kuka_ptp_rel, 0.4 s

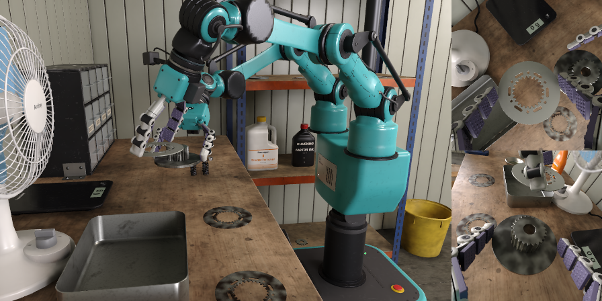R joints -37 59 110 41 45 129, 670 460 110, 28 80 -53, 94 -33 0, 106. L joints 37 59 83 25 79 113, 716 567 168, 40 -21 -89, -46 -89 0, 103. Torso joints 51. Camera 663 1263 344, -12 -96 -27, -99 13 -1

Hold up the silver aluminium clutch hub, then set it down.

R: PTP_REL {A1 -0.02, A2 0.09, A3 -0.05, A4 -0.04, A5 0.01, A6 0.04}
R: GRIP(94.0)
L: PTP_REL {A1 -2.87, A2 -12.86, A3 11.93, A4 -0.60, A5 -1.28, A6 3.21}
L: GRIP(93.3)
